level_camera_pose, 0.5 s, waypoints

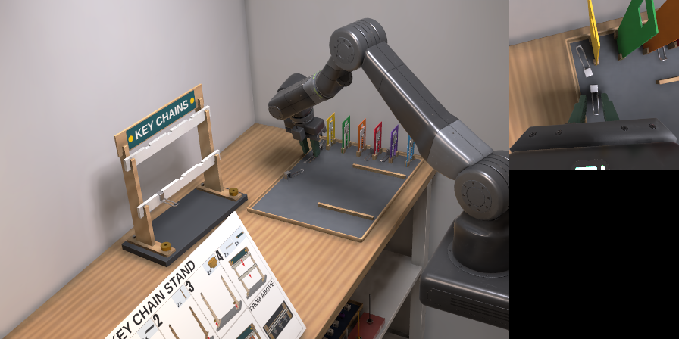R 78 1072 1900, 16 97 21, 79 0 -62, 27. Base. Camera 1107, -4 51 86, 100 8 0
R520768725516597521579500438027 B500500500

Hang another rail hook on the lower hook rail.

R520772726516597520578500437000
